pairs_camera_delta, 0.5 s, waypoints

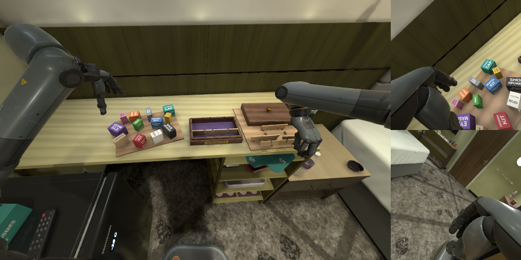R 409 76 561, 2 78 63, 19 61 -77, 13, tips 17 32 124, 25 61 125, 6 62 124, -13 40 66. L -296 -105 502, 0 69 73, -2 73 -69, 96, tips 17 13 122, 29 -106 123, 6 -107 125, -18 -107 121. Base. Camera 561, 0 -69 -73

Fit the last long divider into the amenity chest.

R: position x=+3 y=+7 z=+7 rotation rx=-0.2 ry=-0.2 rz=-0.3 grip=-1 thumb thumb_x=+0 thumb_y=+0 thumb_z=+0 index index_x=+0 index_y=+0 index_z=-1 middle middle_x=+0 middle_y=+0 middle_z=+0 ring ring_x=+0 ring_y=+0 ring_z=-1 | L: position x=+0 y=+0 z=+1 | base forward=+0 left=+0 turn_left=+0.0
